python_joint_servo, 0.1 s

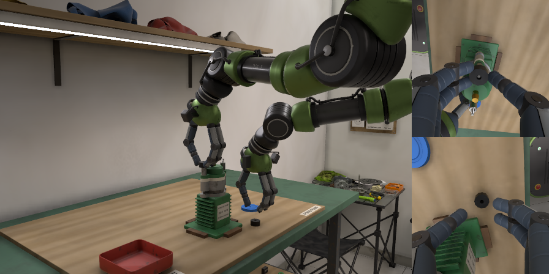R joints -19 12 68 -24 -45 -142, 570 -86 71, 0 0 -100, -99 13 0, 34, tips 0 -26 145, 12 25 146, -12 25 147. L joints -21 22 74 -18 -60 -152, 640 43 198, 0 0 -100, 100 6 0, 19, tips 0 18 146, 12 -17 147, -12 -18 147. Torso joints 835. Base. Camera 60 715 366, 64 -76 -12, -76 -65 0
right.servo_j([-0.332, 0.203, 1.179, -0.419, -0.782, -2.475])
right.gripper.move(0.034)
right.move_thumb(0.000, -0.026, 0.145)
right.move_index(0.012, 0.025, 0.146)
right.move_middle(-0.012, 0.025, 0.147)
left.servo_j([-0.358, 0.382, 1.297, -0.309, -1.044, -2.650])
left.gripper.move(0.019)
left.move_thumb(0.000, 0.018, 0.146)
left.move_index(0.012, -0.017, 0.147)
left.move_middle(-0.012, -0.018, 0.147)
torso.move(0.835)
base.move(0.000, 0.000, 0.000)

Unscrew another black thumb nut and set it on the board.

right.servo_j([-0.332, 0.203, 1.180, -0.419, -0.782, -2.475])
right.move_middle(-0.012, 0.026, 0.147)
left.servo_j([-0.362, 0.389, 1.288, -0.318, -1.052, -2.640])
left.gripper.move(0.000)
left.move_thumb(0.000, -0.016, 0.125)
left.move_index(0.012, 0.010, 0.133)
left.move_middle(-0.012, 0.010, 0.133)
